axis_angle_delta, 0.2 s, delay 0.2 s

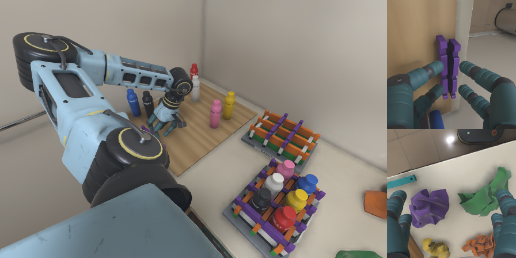R 379 -285 1163, 0 0 -100, 0 100 0, 112, tips 19 -66 131, 19 66 131, -19 66 131, -19 -66 131. L 192 543 978, -38 14 -92, -91 -25 34, 19, tips 19 17 131, 19 -18 131, -19 -18 131, -19 18 131. Base. Head 62 45. Camera 90 73 1453, 33 62 -71, 88 -47 0

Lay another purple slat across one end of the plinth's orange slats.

right position: 0.0 0.0 0.0
left position: -0.3 0.2 -1.1; rotation: 0.34 0.70 -0.63 0.8; gripper: 1.9; thumb: 0.0 0.0 0.0; index: 0.0 0.0 0.0; middle: 0.0 0.0 0.0; ring: 0.0 0.0 0.0
base: 0.0 0.0 0.0
